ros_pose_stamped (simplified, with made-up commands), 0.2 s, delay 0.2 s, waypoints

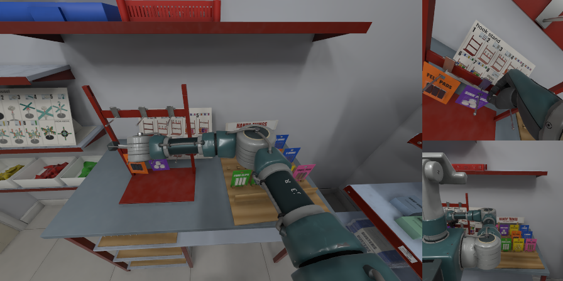R 623 139 189, 25 3 -97, 95 -19 24, 0, tips 15 41 125, 16 54 126, 7 45 64, -10 42 58, -22 42 52. Base. Camera 140 -15 625, 77 -12 -63, -16 -99 0
pose: {position: {x: 0.6232, y: 0.1385, z: 0.1892}, orientation: {x: 0.763, y: 0.634, z: 0.106, w: 0.072}}
gripper: {position: 0.0000}
thumb: {thumb_x: 0.0150, thumb_y: 0.0410, thumb_z: 0.1249}
index: {index_x: 0.0163, index_y: 0.0535, index_z: 0.1260}
middle: {middle_x: 0.0066, middle_y: 0.0447, middle_z: 0.0641}
ring: {ring_x: -0.0097, ring_y: 0.0418, ring_z: 0.0576}
little: {little_x: -0.0219, little_y: 0.0417, little_z: 0.0524}
base: {forward: 0.0000, left: 0.0000, turn_left: 0.000}

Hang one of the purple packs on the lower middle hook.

pose: {position: {x: 0.6224, y: 0.1383, z: 0.1908}, orientation: {x: 0.763, y: 0.634, z: 0.106, w: 0.072}}
thumb: {thumb_x: 0.0149, thumb_y: 0.0399, thumb_z: 0.1249}
index: {index_x: 0.0162, index_y: 0.0548, index_z: 0.1261}
middle: {middle_x: 0.0066, middle_y: 0.0447, middle_z: 0.0640}
ring: {ring_x: -0.0098, ring_y: 0.0413, ring_z: 0.0578}
little: {little_x: -0.0213, little_y: 0.0408, little_z: 0.0531}
base: {forward: 0.0000, left: 0.0004, turn_left: 0.000}
